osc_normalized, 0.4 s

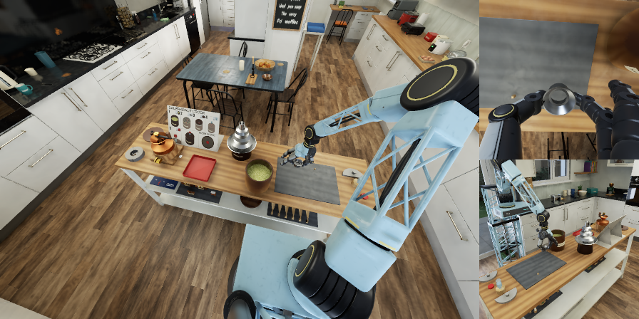R 680 -9 152, 0 3 -100, 0 100 3, 38, tips 0 -32 175, 30 98 175, 0 29 178, -30 98 175. Base. Camera 12 220 994, 58 14 -80, 23 -97 0

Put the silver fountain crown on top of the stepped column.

[0.135, 0.459, 0.370, 0.000, 0.000, 0.000, 0.70, 0.000, 0.000, 0.000, 0.000, -0.014, 0.004, 0.000, 0.000, 0.000, 0.000, -0.021, 0.012, 0.000, 0.000, 0.000]
